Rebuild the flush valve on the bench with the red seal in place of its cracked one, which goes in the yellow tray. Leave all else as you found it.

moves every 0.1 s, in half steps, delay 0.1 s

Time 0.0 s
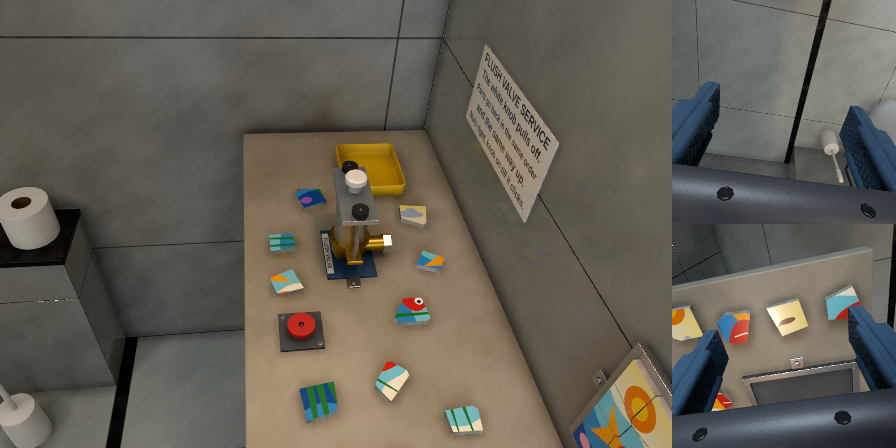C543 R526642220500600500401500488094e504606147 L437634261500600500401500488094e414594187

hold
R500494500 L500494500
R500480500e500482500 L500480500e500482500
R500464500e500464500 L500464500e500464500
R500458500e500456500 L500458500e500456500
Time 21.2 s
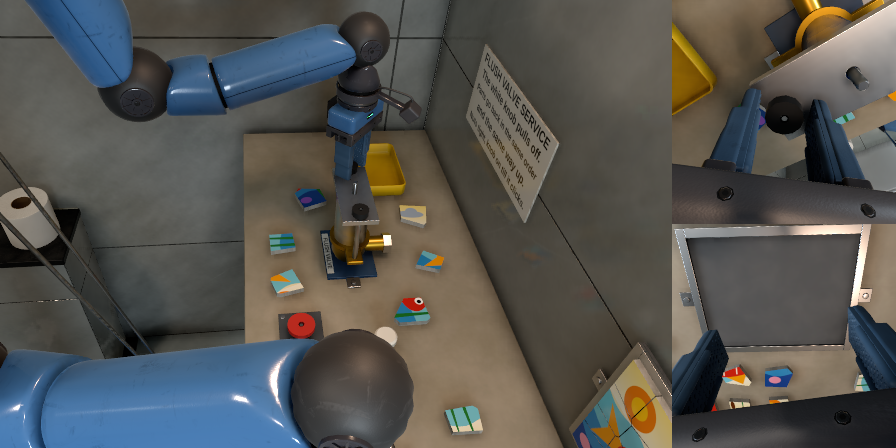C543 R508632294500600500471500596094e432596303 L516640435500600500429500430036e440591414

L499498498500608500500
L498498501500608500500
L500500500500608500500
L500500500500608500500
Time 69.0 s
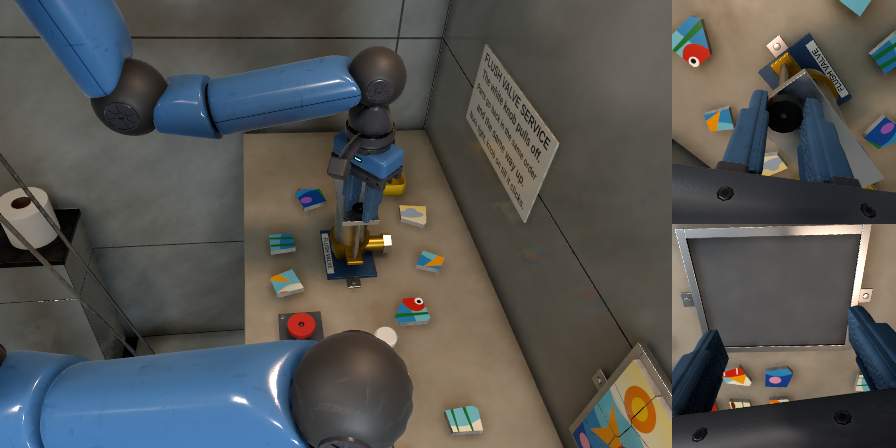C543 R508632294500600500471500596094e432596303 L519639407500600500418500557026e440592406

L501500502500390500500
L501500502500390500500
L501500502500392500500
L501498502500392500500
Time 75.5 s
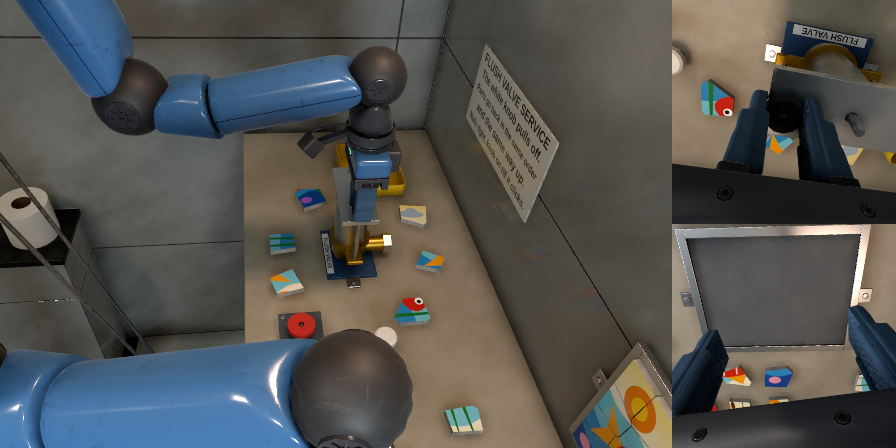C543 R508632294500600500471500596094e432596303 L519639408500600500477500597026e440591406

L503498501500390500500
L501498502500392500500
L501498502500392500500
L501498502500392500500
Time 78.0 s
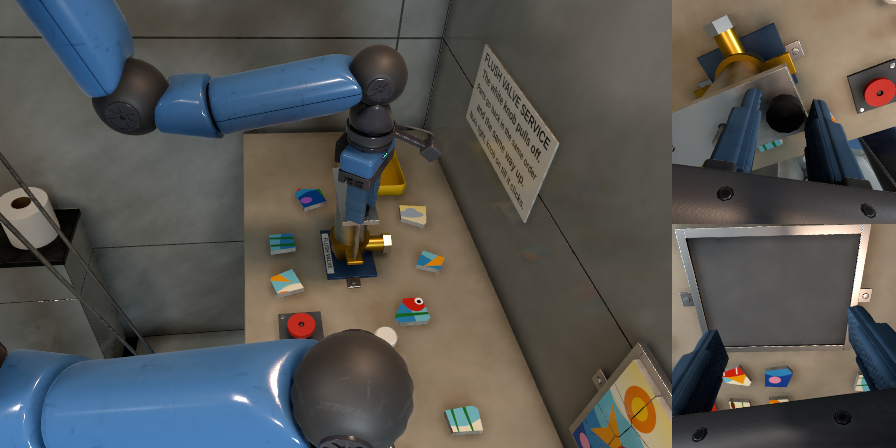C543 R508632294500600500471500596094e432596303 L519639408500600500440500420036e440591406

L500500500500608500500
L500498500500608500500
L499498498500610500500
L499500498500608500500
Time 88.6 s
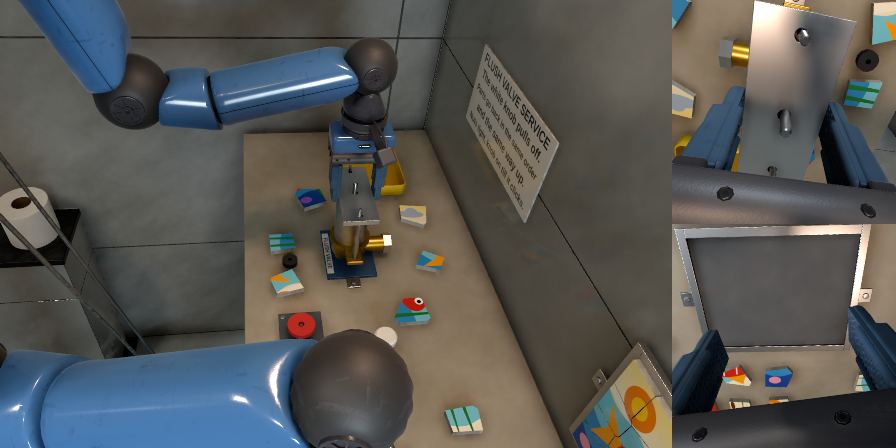C543 R508632294500600500471500596094e432596303 L518642422499600500401500487059e439592410

L500462500
L496446502
L482452514
L462470529
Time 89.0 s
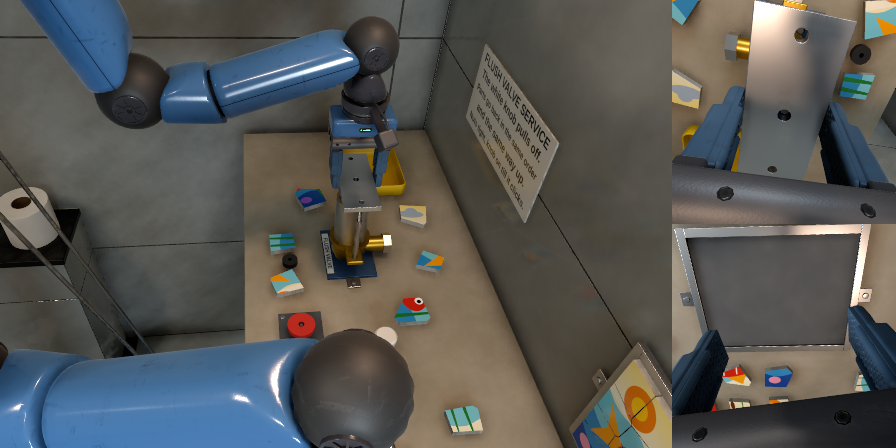C543 R508632294500600500471500596094e432596303 L517634422500600500401500487059e440592410

L439490545
L423504559
L422528561
L429550554500500500500
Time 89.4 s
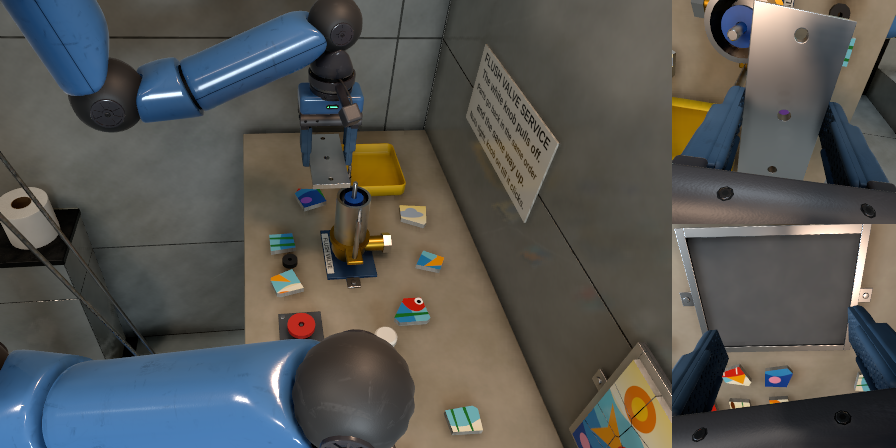C543 R508632294500600500471500596094e432596303 L501634435500600500401500487059e427595411

L437566546
L445578540
L453584537
L456588534
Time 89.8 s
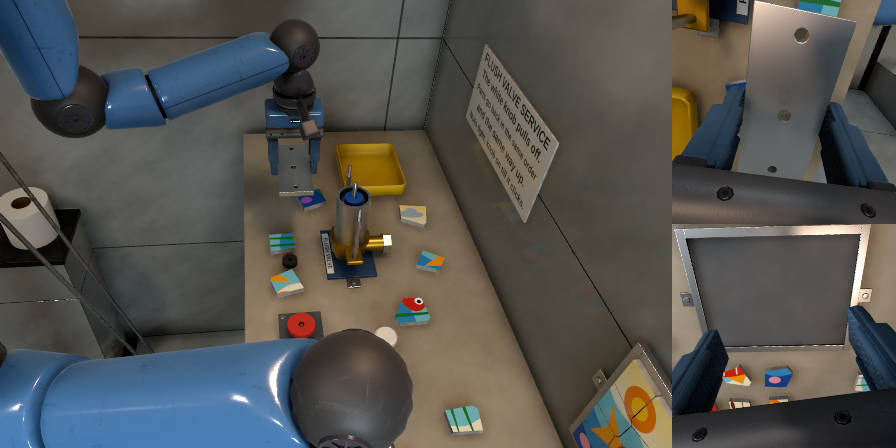C543 R508632294500600500471500596094e432596303 L489651444500600500401500487059e417596409

L458590533
L459588531
L467576525
L478562516
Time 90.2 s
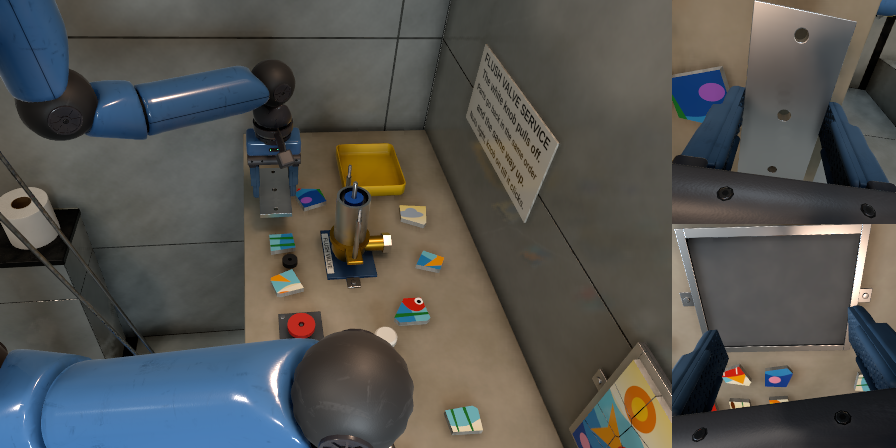C543 R508632294500600500471500596094e432596303 L480671451500600500401500487059e414596408

L491542508
L499524503500500500514
L502510499
hold
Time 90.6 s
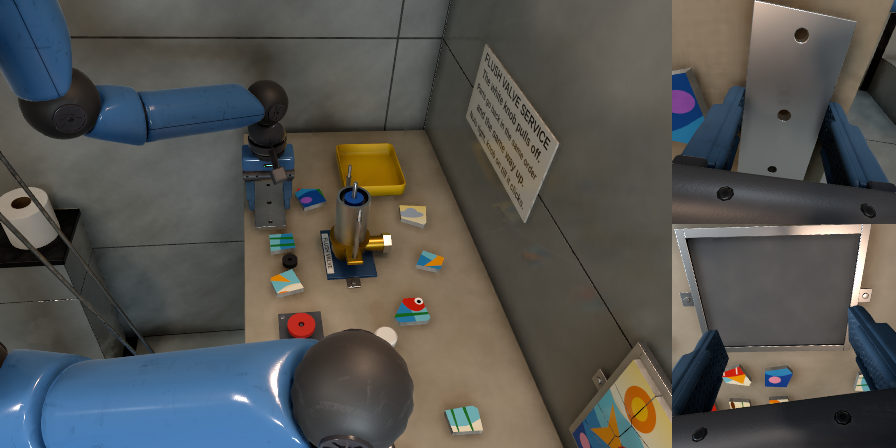C543 R508632294500600500471500596094e432596303 L479678452500600500401500487059e415596409

hold
hold
hold
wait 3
L500486500
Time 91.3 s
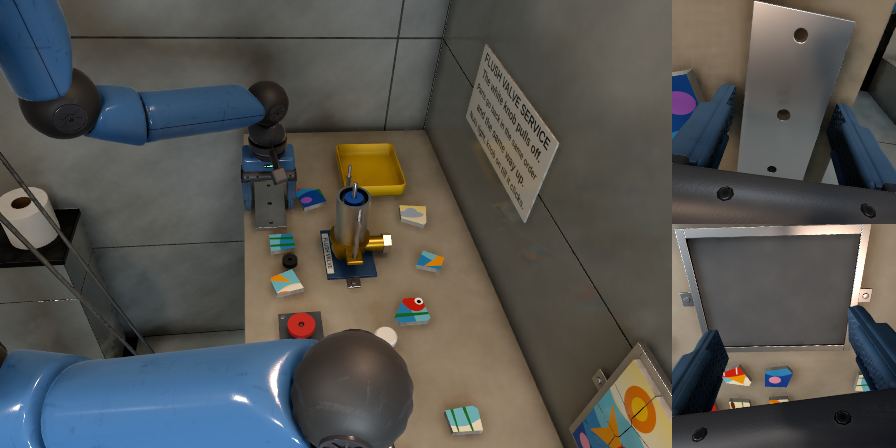C543 R508632294500600500471500596094e432596303 L479677452500600500401500487073e415596409

L503468497499496498495
L516444487495488493500
L529424477491480489500
L538414471488474488500
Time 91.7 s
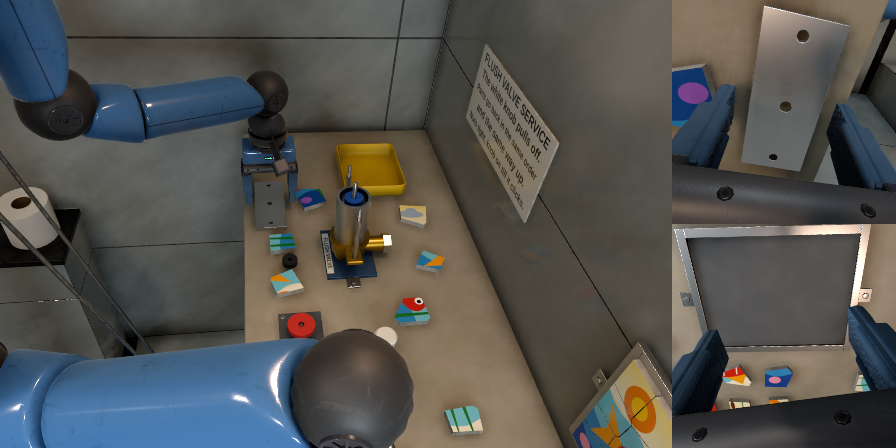C543 R508632294500600500471500596094e432596303 L481668450504600497402503481073e413596407

L541412468484472487500
L544414466482470488500
L544416466482470488500
L546420465482470488500
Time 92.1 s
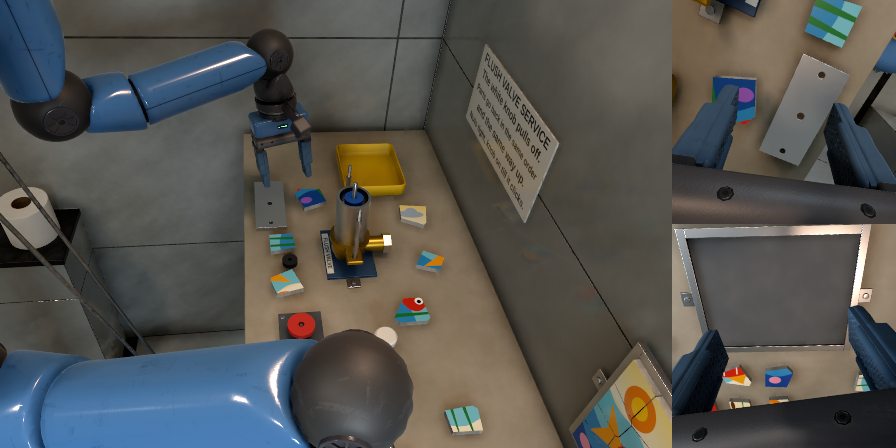C543 R508632294500600500471500596094e432596303 L489651444513599489408508462068e414596408

L549426462480472489500
L555434460480472489500
L557446456478472490500
L565466449478472490500
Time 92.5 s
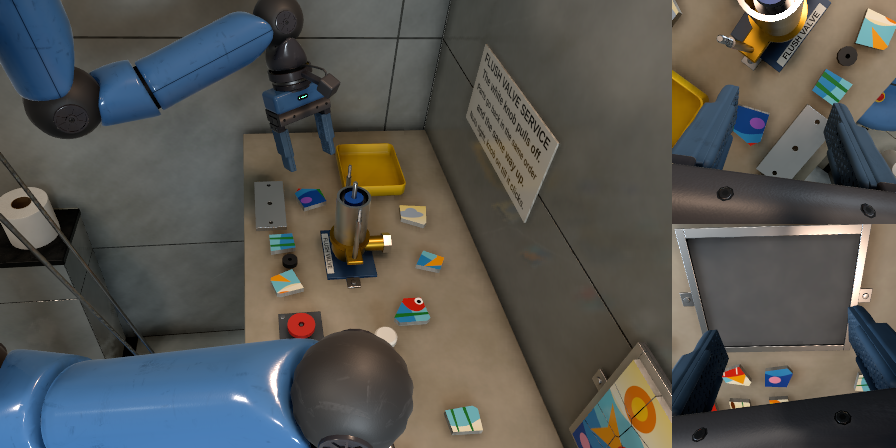C543 R508632294500600500471500596094e432596303 L502633434527594479421508439068e418596410

L571488446479474492500
L565522449480478493500
L556552457482482494500
L535566474490488496500
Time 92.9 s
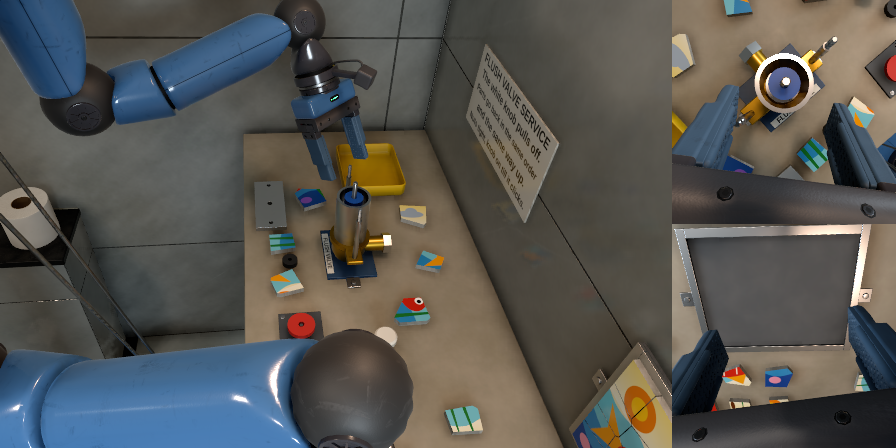C543 R508632294500600500471500596094e432596303 L515632424535589471433503426068e422596410

L513564490497494497500
L501546497
L498526501499500498479
L498512501
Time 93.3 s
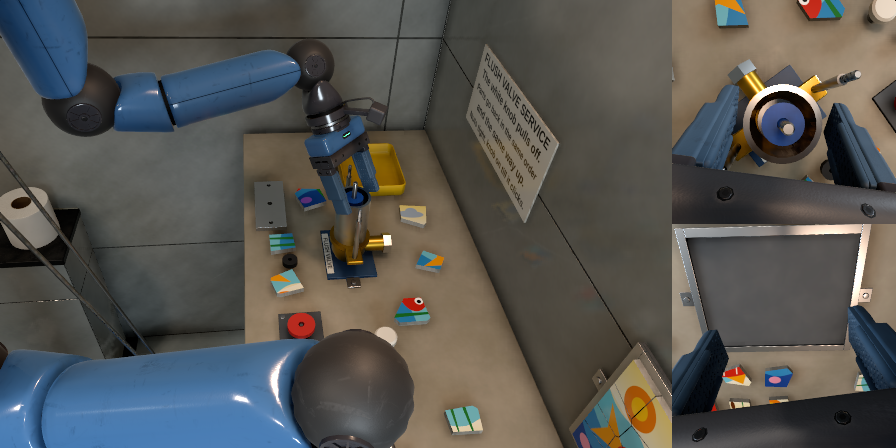C543 R508632294500600500471500596094e432596303 L520645420539587469438500422068e422596410

hold
L500502500
hold
hold
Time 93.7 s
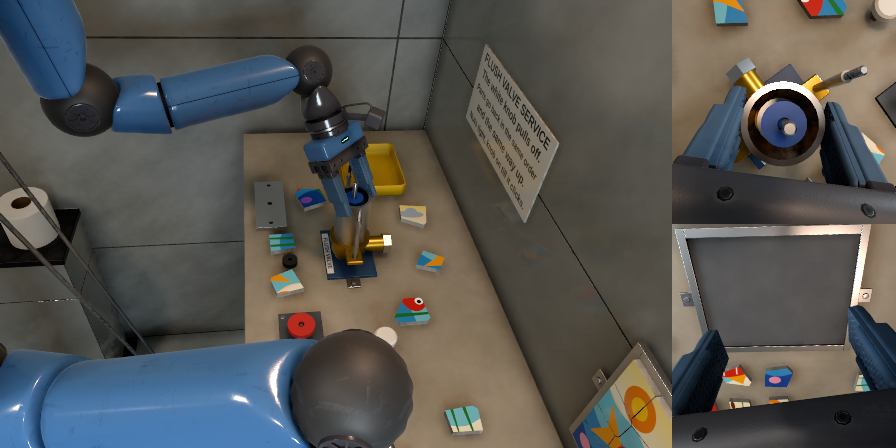C543 R508632294500600500471500596094e432596303 L519646420539586469438500422057e422596410

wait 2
L500494500
L500482500
L502452499
L500426500
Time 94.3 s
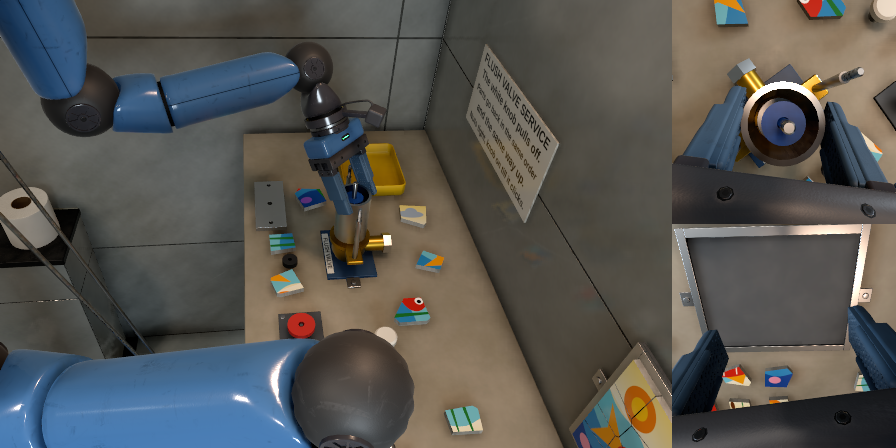C543 R508632294500600500471500596094e432596303 L520642420539587469438500422057e422596410

L498410501
L500404500
L502404499
L503408501
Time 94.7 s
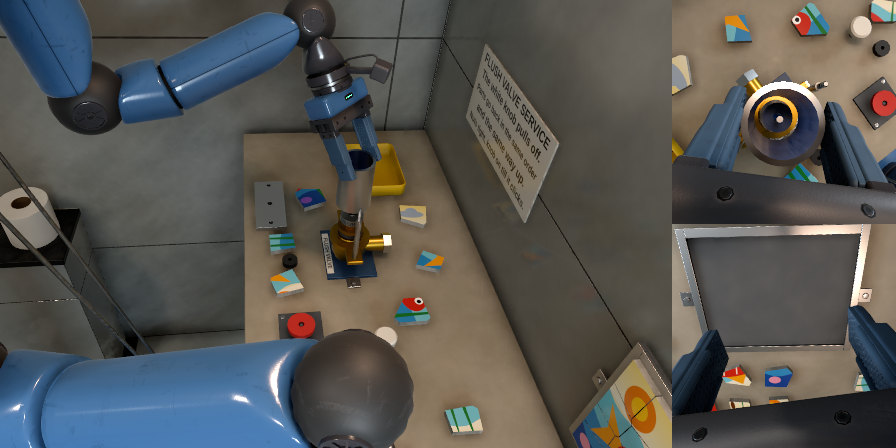C543 R508632294500600500471500596094e432596303 L519622420539587469438500422057e425595411

L505416513
L513426531
L524456557
L533492577
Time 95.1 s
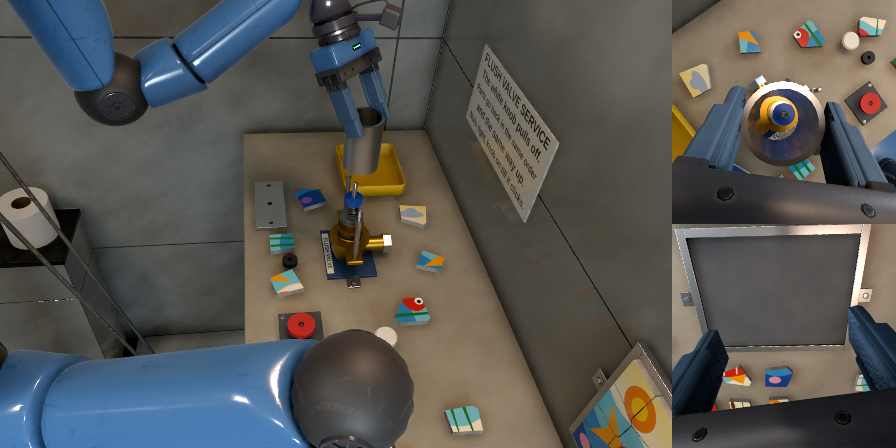C543 R508632294500600500471500596094e432596303 L521608425539587469438500422057e431594414

L532532580
L528560571
L521580554
L512590538
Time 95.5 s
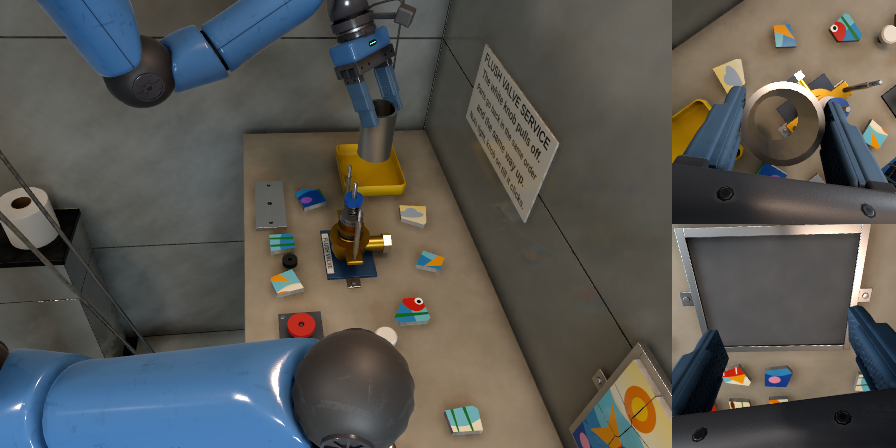C543 R508632294500600500471500596094e432596303 L529620442539586468438499422057e439590422

L506596524
L504600516
L503602512
L503598512
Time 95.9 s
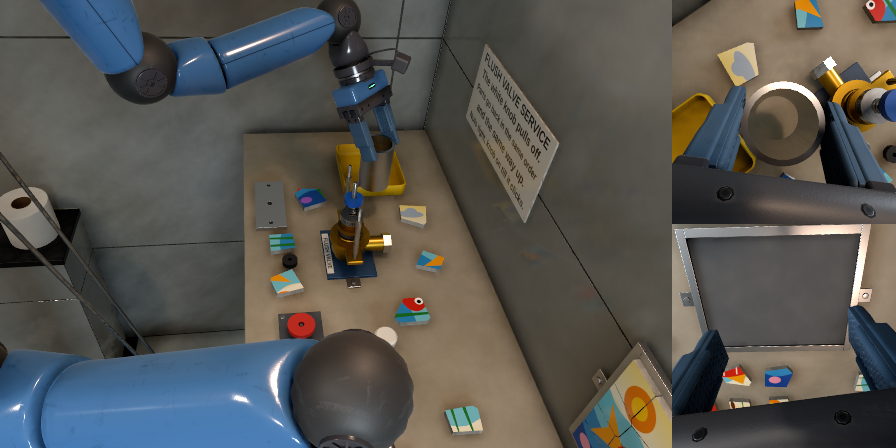C543 R508632294500600500471500596094e432596303 L530640446539586468438500422057e439590423

L501584508
L500566504
L501540502
L500522500500500500514
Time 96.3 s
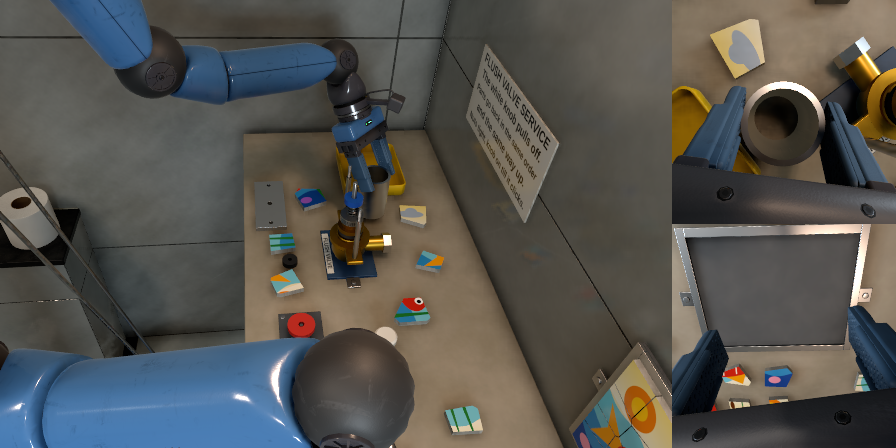C543 R508632294500600500471500596094e432596303 L531658448539586468438500422057e442588425

L497508499
L497502499
hold
hold
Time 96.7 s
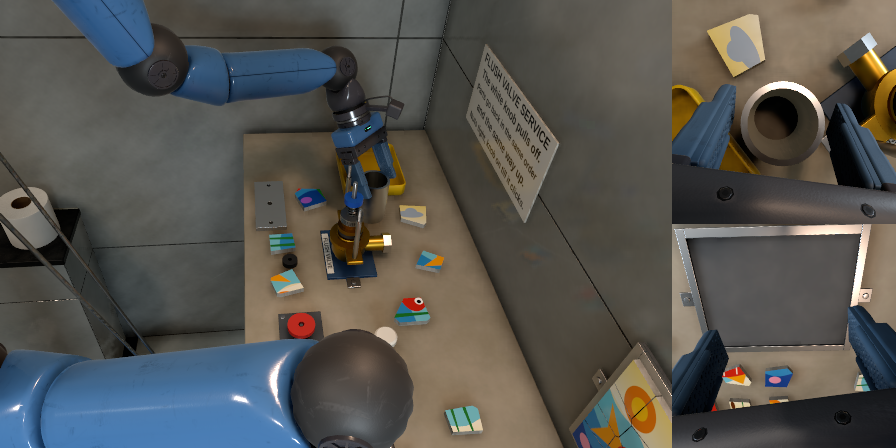C543 R508632294500600500471500596094e432596303 L531660448539586468438500422071e442588426

hold
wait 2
L490492507
L476482515500498500473
L453470518501492502500
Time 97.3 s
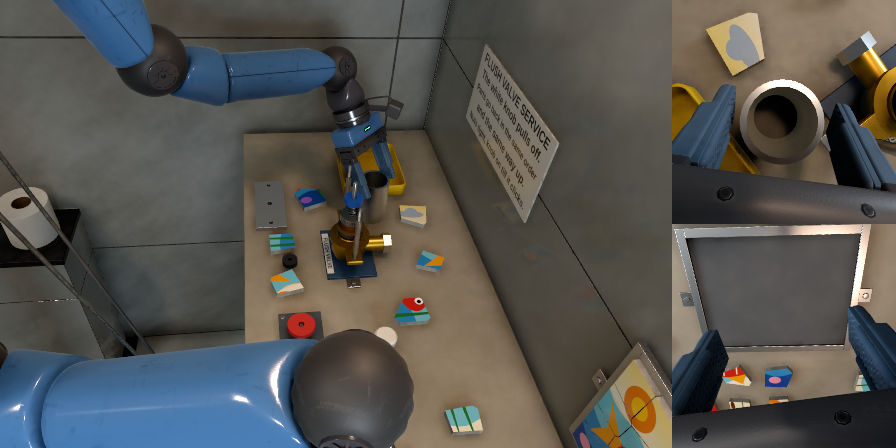C543 R508632294500600500471500596094e432596303 L530659449539586468438500422071e442589426

L432460509501486502500
L421460488501478502500
L421464466502470504500
L430468452502466504500
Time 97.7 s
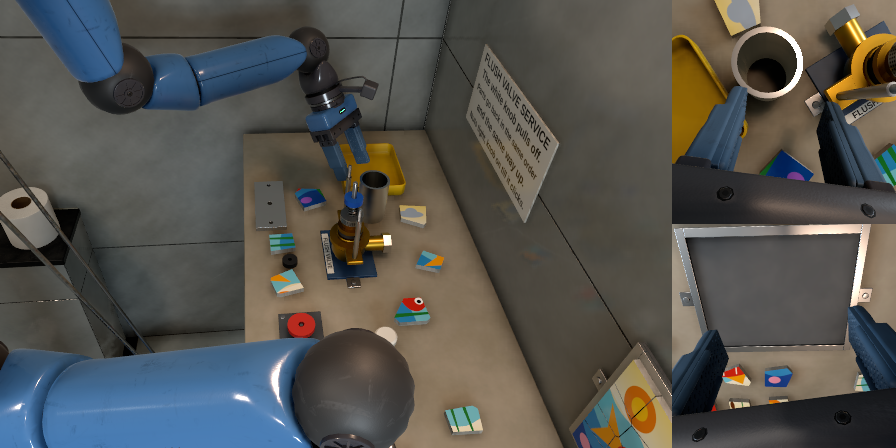C543 R508632294500600500471500596094e432596303 L517651450541587473446500416049e428594419

L439470443501466502500
L453470440500466500500
L469468437499466498500
L494466435499466498500
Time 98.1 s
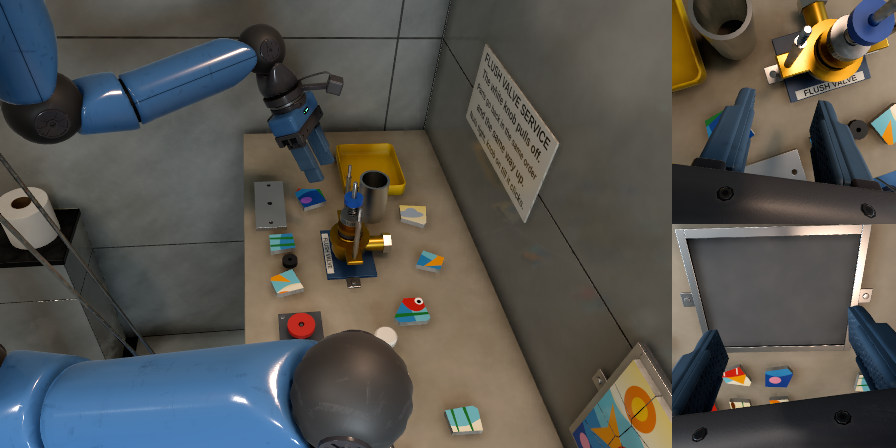C543 R508632294500600500471500596094e432596303 L502643437546588488473500404044e405596402

L518470434499468498500
L546486444498474496500
L569506458498480496500
L570520475499488498500
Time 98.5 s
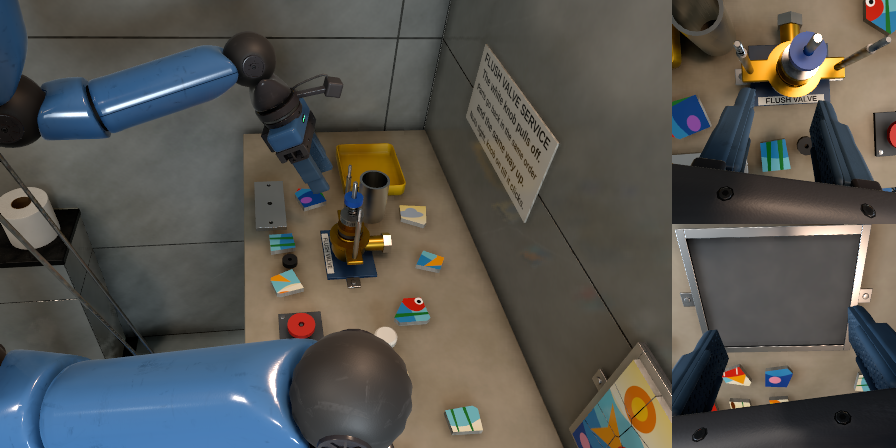C543 R508632294500600500471500596094e432596303 L508639424550587498495500400044e405596404

L556524489
L536518498
L518510501500500500475
L507504501
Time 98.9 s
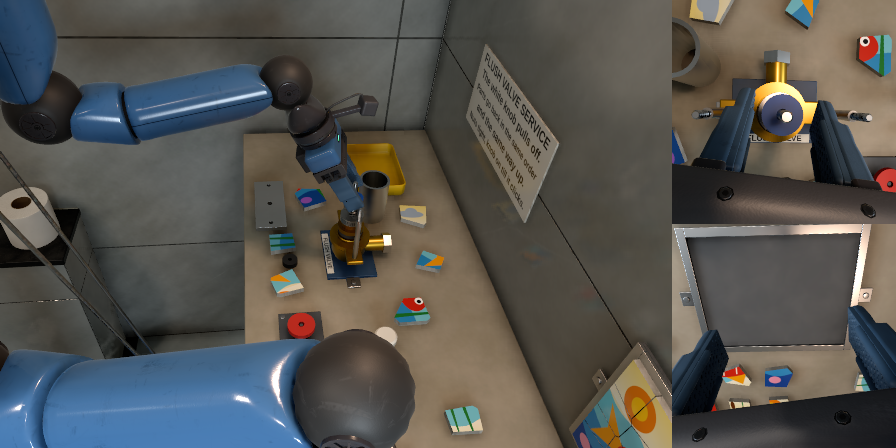C543 R508632294500600500471500596094e432596303 L519643421550587500499500400044e411597406

hold
hold
hold
hold
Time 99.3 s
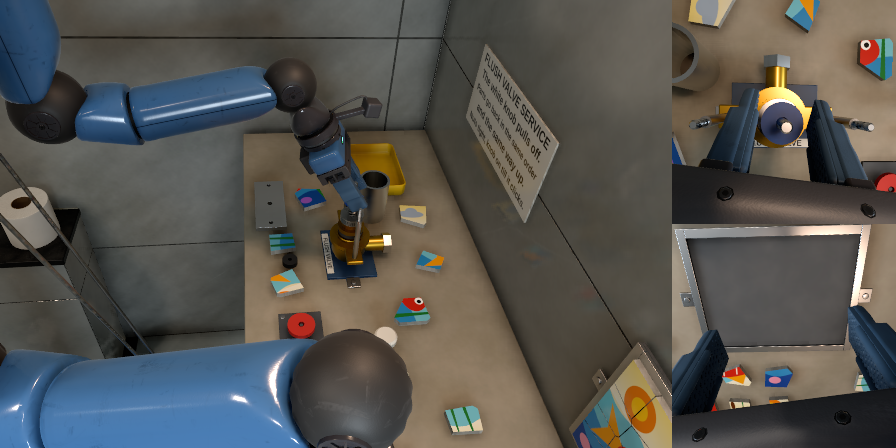C543 R508632294500600500471500596094e432596303 L520644421550587500499500400032e412597406

L500500500
hold
hold
L500492500
L500478500
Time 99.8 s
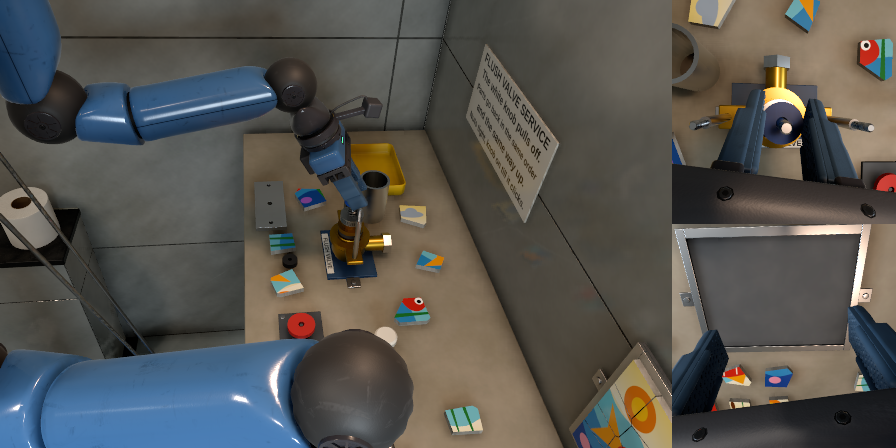C543 R508632294500600500471500596094e432596303 L520643421550587500499500400030e412597406

L500452500
L499432503
L492436521499508503500
L482452545500516504500
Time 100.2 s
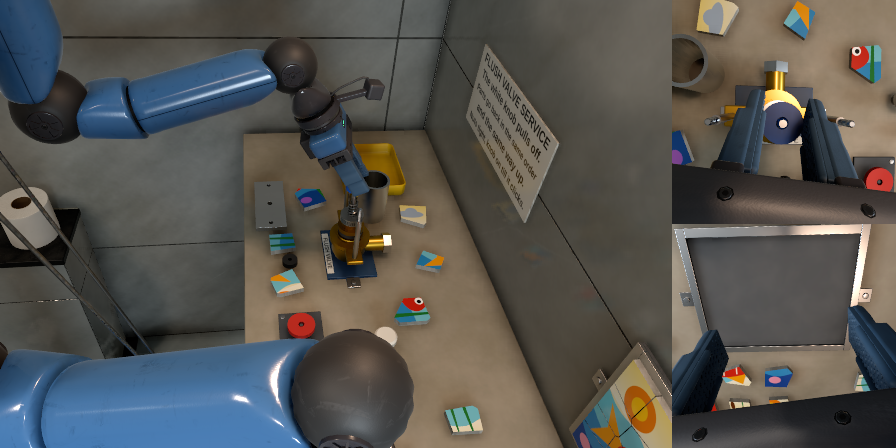C543 R508632294500600500471500596094e432596303 L520632422550587499498500400030e414596406

L472474568502524504500
L467494586502532504500
L466514588501536506500
L465530582501536506500
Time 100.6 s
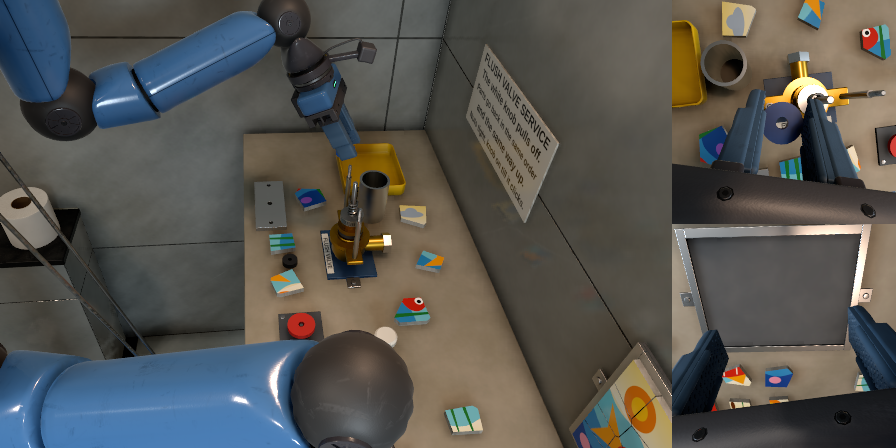C543 R508632294500600500471500596094e432596303 L514627436547588491481501402030e417596408

L470546572502536504500
L473560564501536502500
L473572559500536500500
L476578556500536500500
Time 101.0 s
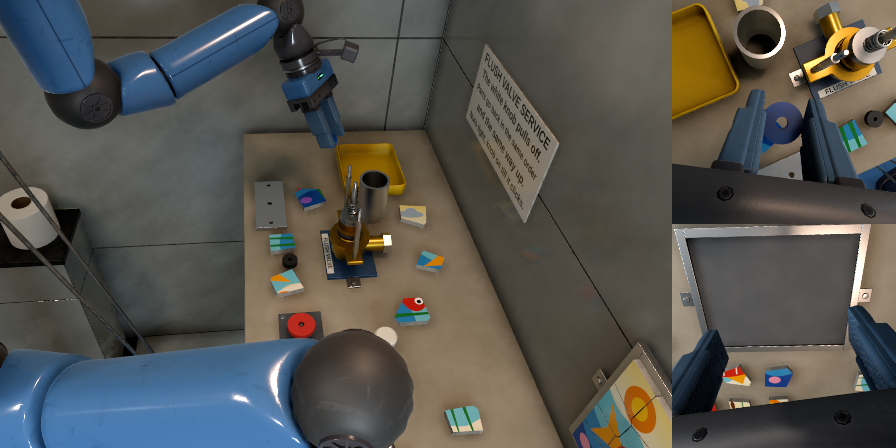C543 R508632294500600500471500596094e432596303 L507639454539589477451499413030e423595417

L477584553499536498500
L476586551498534496500
L479584548498532496500
L480582545498530496500
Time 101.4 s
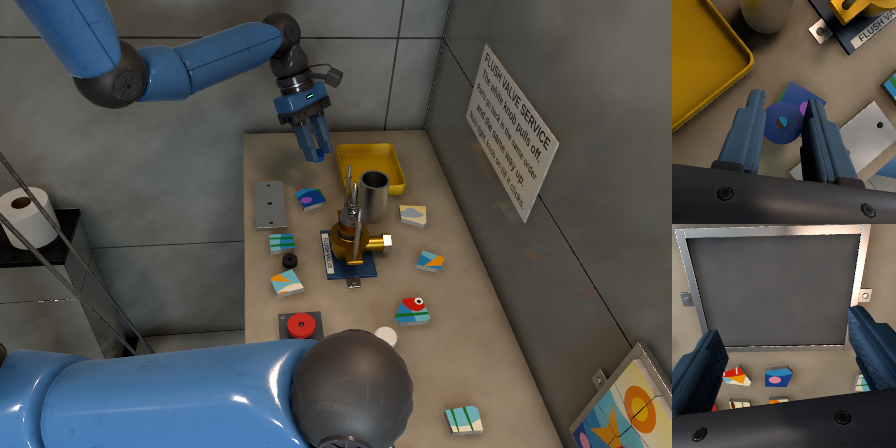C543 R508632294500600500471500596094e432596303 L502656464534588467432499427030e429592425

L483574536499524498500
L488562523499518498500
L492544512
L494526502500504500514
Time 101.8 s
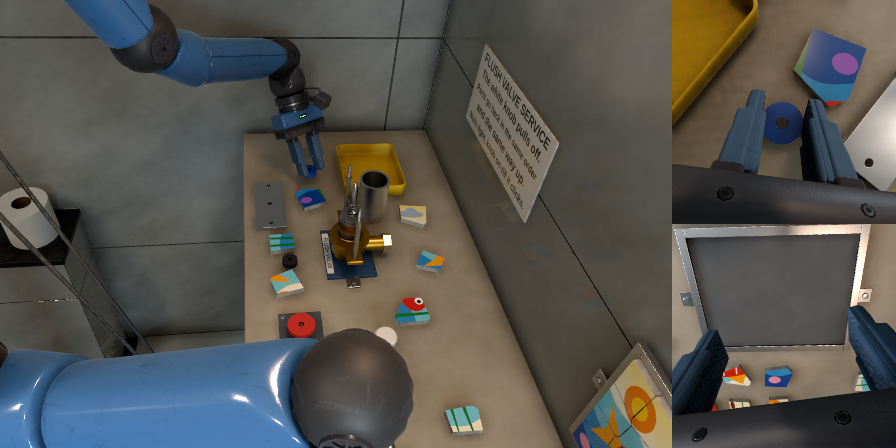C543 R508632294500600500471500596094e432596303 L499672472530586459419500441030e437585440

L497514497
L499506498
hold
hold
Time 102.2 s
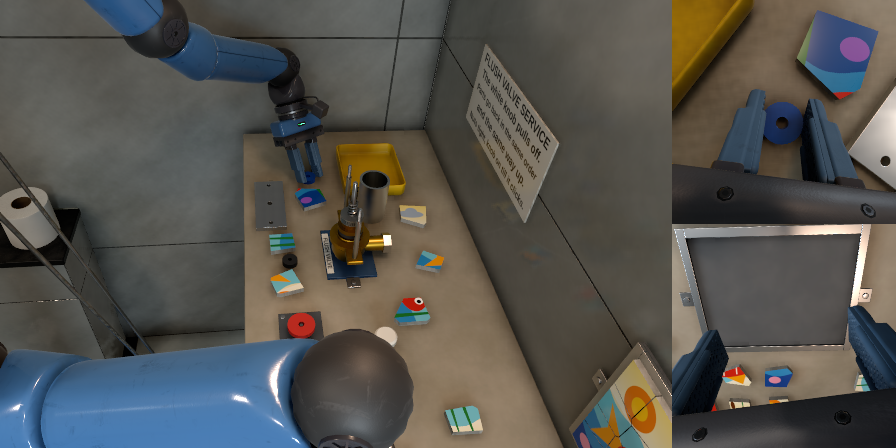C543 R508632294500600500471500596094e432596303 L498676473529586459418500442031e440583443

hold
hold
hold
L500484500
L500466496503496501486
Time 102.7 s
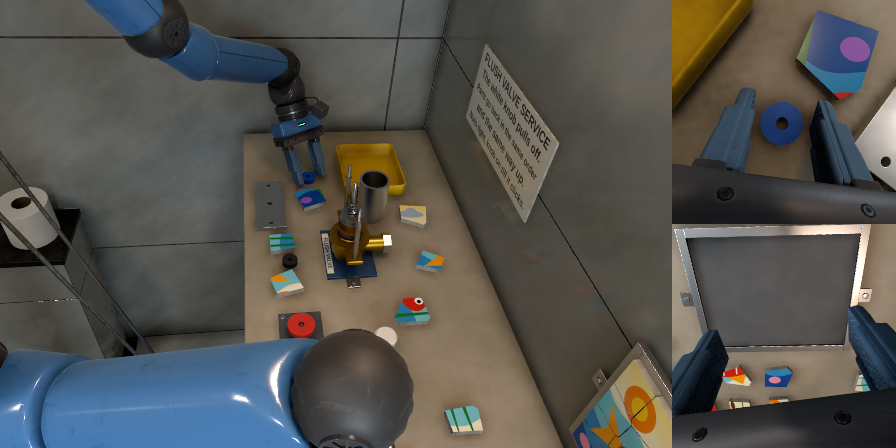C543 R508632294500600500471500596094e432596303 L498676472529586459418500442044e439584442

L502454480503488501500
L505448461502480504500
L507446449502474504500
L508448442503468503500
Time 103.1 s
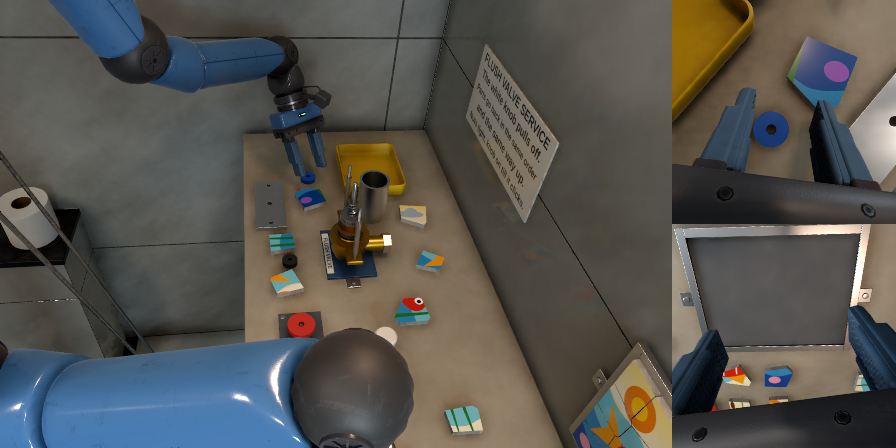C543 R508632294500600500471500596094e432596303 L499665467531588464425499433031e430592428

L508450436502464504500
L507452434501464502500
L509456433500464500500
L509460433500464500500
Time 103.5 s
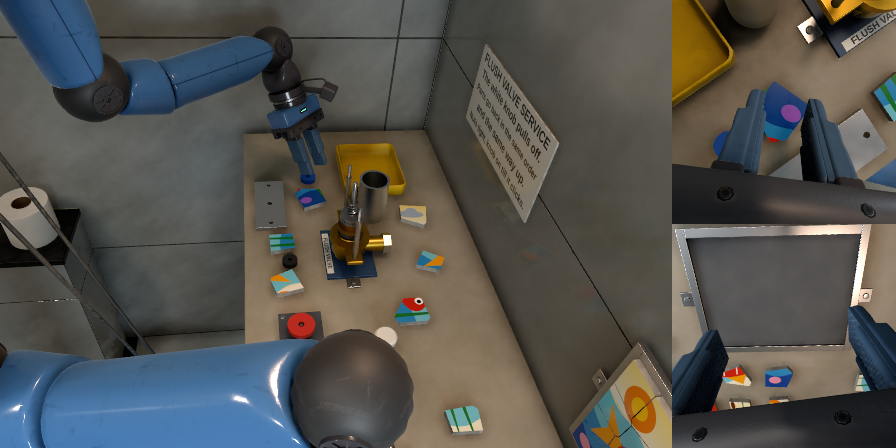C543 R508632294500600500471500596094e432596303 L501656455537589474443500418030e421595416

L510464431499464498500
L510468431501464497500
L509472429500464496500
L511476428498464494500
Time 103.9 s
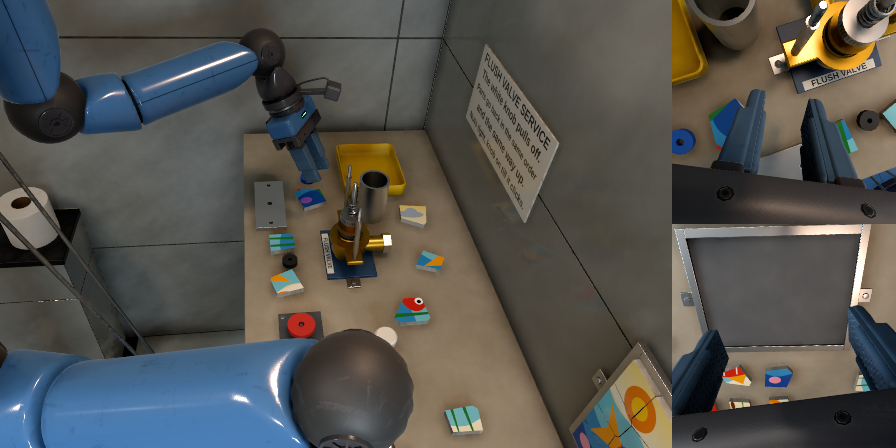C543 R508632294500600500471500596094e432596303 L503647438544589488471501404030e407596404

L525488431498466494500
L547504437498468494500
L560518451498476494500
L563526473497488497500
